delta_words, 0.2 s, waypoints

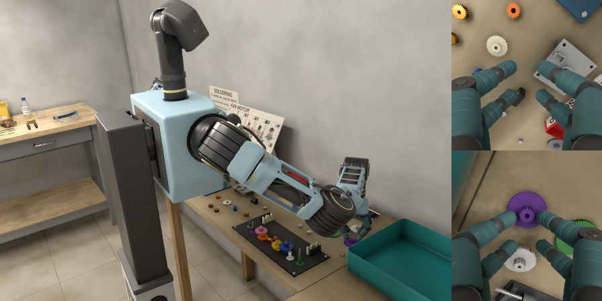R 344 699 1010, 0 100 0, -92 0 39, 21, tips 19 -18 131, 19 18 131, -19 18 131, -19 -18 131. L -18 636 1343, 0 100 0, 39 0 92, 20, tips 18 18 131, 19 -18 131, -19 -18 131, -19 18 131. Base. Camera 727, -3 36 93, 100 8 0

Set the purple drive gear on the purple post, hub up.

R down 9 tipaway 0 close 1t500500500i500500501m500500501r500500501 L right 0 open 1t500500500i500500500m500500500r500500500 B500500500
